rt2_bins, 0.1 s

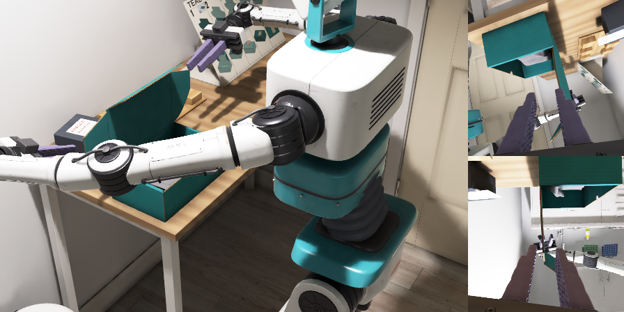R 550 -193 230, 0 97 -23, -99 4 17, 28. L 544 292 216, -12 -92 -38, 98 -17 11, 29. Base. Camera -460 1179 1106, 45 -69 -57, -84 -54 0

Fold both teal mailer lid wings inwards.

0 129 128 126 127 121 129 200 132 125 128 123 132 133 197 128 128 128
